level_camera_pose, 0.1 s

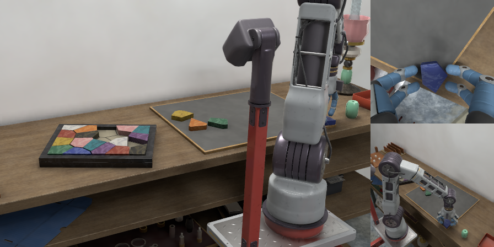R 450 594 1506, 0 100 0, 54 0 84, 50, tips 18 -34 133, 18 33 132, -18 33 132, -18 -33 133. Camera 620, 0 38 93, 100 -1 0
R612649627500600500554500584050t500500500i500500500m500500500r500500500

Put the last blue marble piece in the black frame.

R612651627500600500554500584045t500501499i500495499m500495499r500505498
